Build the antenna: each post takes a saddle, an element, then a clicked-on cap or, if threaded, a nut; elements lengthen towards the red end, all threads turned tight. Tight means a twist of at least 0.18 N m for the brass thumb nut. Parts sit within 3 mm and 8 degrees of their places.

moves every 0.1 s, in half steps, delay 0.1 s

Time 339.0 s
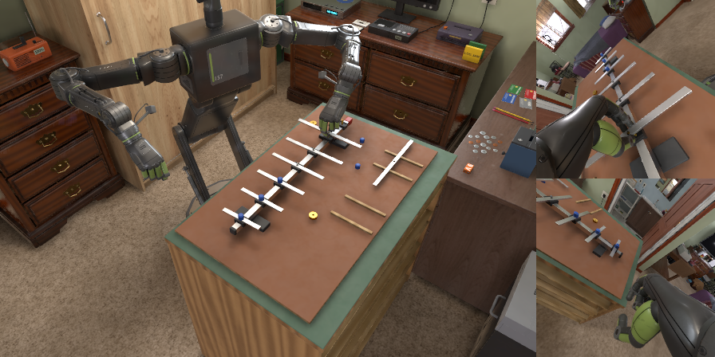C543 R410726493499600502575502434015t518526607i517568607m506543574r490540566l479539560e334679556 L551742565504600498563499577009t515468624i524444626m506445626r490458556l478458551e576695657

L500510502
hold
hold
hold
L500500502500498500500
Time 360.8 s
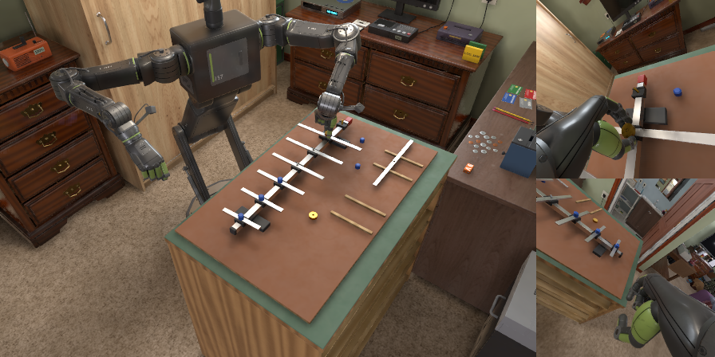C543 R410726493499600502575502434015t518526607i517568607m506543574r490540566l479539560e334679556 L552743566500600500493500400021t515472624i524436625m506436625r490457556l478458551e567672607

L500496502500494500500t500498500i500501500m500501500
L500496502500480500500t501501500i499499500m500499500
L500498502498444500500t501503500i499497500m500497500
L500500502498410500500t501504499i500496499m500497499e515514526
L503500504498396502500t500503500
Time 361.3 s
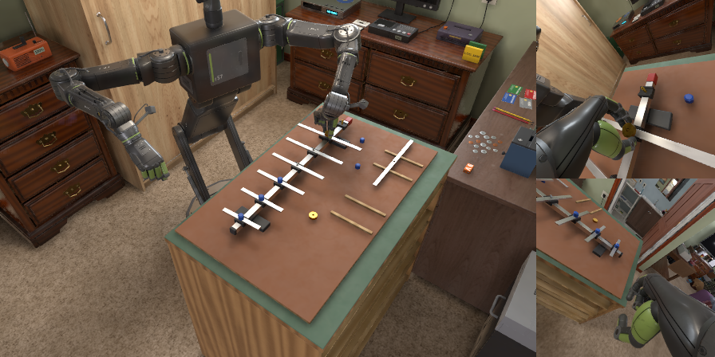C543 R409726492499600502575502434015t518526607i517568607m506543574r490540566l479539560e334679556 L552742566501600499523499403026t516474624i524433626m507433626r490457556l478458551e568673608

L503498504498394502500e523506549
L501498506500394500500i500499500m500498500r500501502l500501501
L501498506500394500500r501503503l501502505
L501498504498396500500r500502506l500501503e525502583
L501498504498394500500i500499500r500501504l501501505
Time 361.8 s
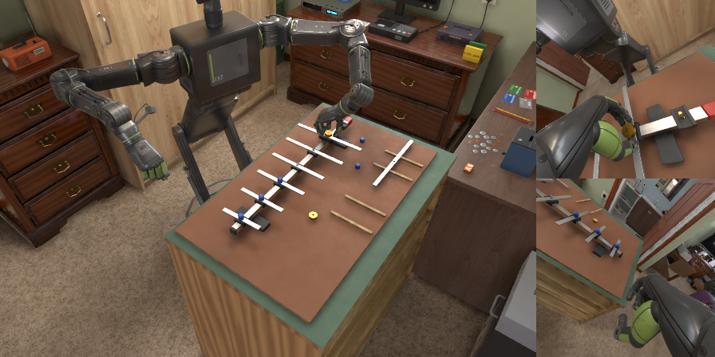C543 R410726493499600502575502434015t518526607i517568607m506543574r490540566l479539560e334680556 L552743566501600500595499468031t516476624i524431625m507430625r490459558l478459554e574676623

L501498504498394500500l500500503e516492597
L501500504498396500500t499501500r500500502
L499498504498396500500r500500502l500500502
L499498504496402501500r500500502e498482578
L498498502496418501500r500500502
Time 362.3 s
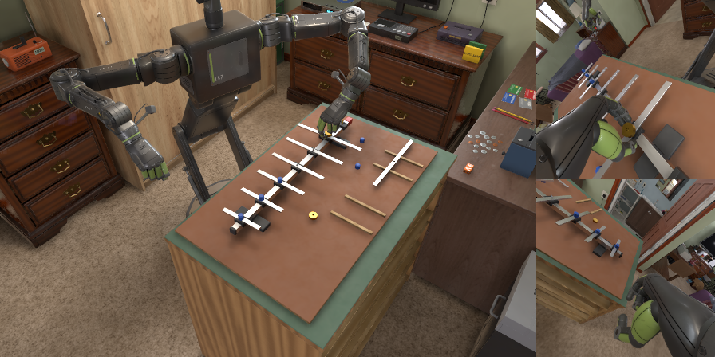C543 R410726493499600502575502434015t518526607i517568607m506543574r490540566l479539560e334680556 L552743566501600501572498569032t515477624i524430625m507430625r490460563l478460558e578673651

L498498502498432500500r500500502l501501501e494474534
L498500502500438500500r500500502
L496498503500440502500e498498521
L496498503498440502500e499518518
L500500502498438500500e500528510
